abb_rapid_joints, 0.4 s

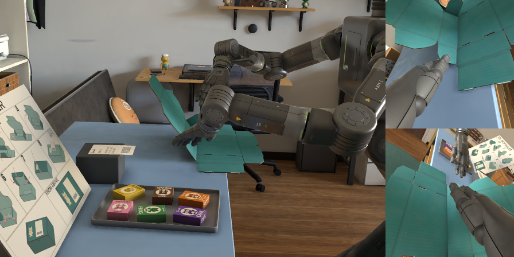R joints 59 36 -54 99 81 -68 -22, 471 -78 968, 3 9 -100, 31 95 9, 29, tips 56 104 74, 27 143 97, 4 153 102, -18 145 97, -40 120 88. L joints 46 47 -36 77 90 -74 -54, 518 282 903, 2 -6 -100, -42 91 -6, 28, tips 56 -104 74, 26 -140 101, 4 -154 102, -18 -144 98, -40 -123 85. Torso joints 325. Base. Camera 517 1486 1341, 2 -96 -27, -100 -3 3
T_ROB_R: MoveAbsJ [58.8,36.5,-54.2,98.9,81.3,-68.3,-22.0], vmax, fine, tool0;
T_ROB_R: g_MoveTo 29.4;
T_ROB_R: Set_thumb [55.6,103.8,74.0];
T_ROB_R: Set_index [26.5,143.4,96.9];
T_ROB_R: Set_middle [4.1,153.0,102.3];
T_ROB_R: Set_ring [-17.7,144.6,97.4];
T_ROB_R: Set_little [-39.5,120.5,88.3];
T_ROB_L: MoveAbsJ [46.2,46.6,-36.0,76.6,90.0,-74.3,-53.9], vmax, fine, tool0;
T_ROB_L: g_MoveTo 28.2;
T_ROB_L: Set_thumb [55.5,-103.8,74.5];
T_ROB_L: Set_index [26.0,-140.3,101.0];
T_ROB_L: Set_middle [4.5,-153.7,102.0];
T_ROB_L: Set_ring [-17.7,-144.5,97.9];
T_ROB_L: Set_little [-40.1,-122.9,84.9];
Set_torso [324.7];
Set_base [0.0,0.0,0.0];

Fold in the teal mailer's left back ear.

T_ROB_R: MoveAbsJ [58.8,36.5,-54.2,99.0,81.3,-68.3,-21.9], vmax, fine, tool0;
T_ROB_R: g_MoveTo 29.6;
T_ROB_R: Set_thumb [56.0,103.7,74.1];
T_ROB_R: Set_index [27.2,143.5,97.0];
T_ROB_R: Set_middle [4.4,153.5,101.8];
T_ROB_R: Set_ring [-17.5,144.5,97.7];
T_ROB_R: Set_little [-40.2,122.9,85.1];
T_ROB_L: MoveAbsJ [42.5,35.7,-32.4,61.6,95.2,-66.5,-70.8], vmax, fine, tool0;
T_ROB_L: g_MoveTo 28.3;
T_ROB_L: Set_thumb [55.7,-103.2,75.3];
T_ROB_L: Set_index [26.3,-143.2,97.2];
T_ROB_L: Set_middle [4.5,-153.7,102.1];
T_ROB_L: Set_ring [-17.8,-144.5,97.9];
Set_base [0.1,0.0,0.0];
